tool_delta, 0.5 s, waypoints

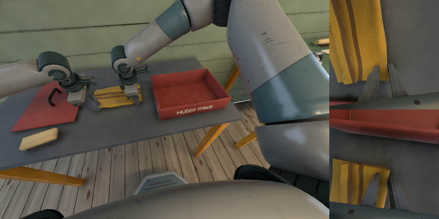R -150 442 408, -4 98 20, 21 20 -96, 22. L -351 442 366, -4 98 20, 21 20 -96, 22. Base. Camera 458, 0 79 62, 100 0 0

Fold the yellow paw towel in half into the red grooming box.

R500493503500500500484 L500492504500500500484 B500500500
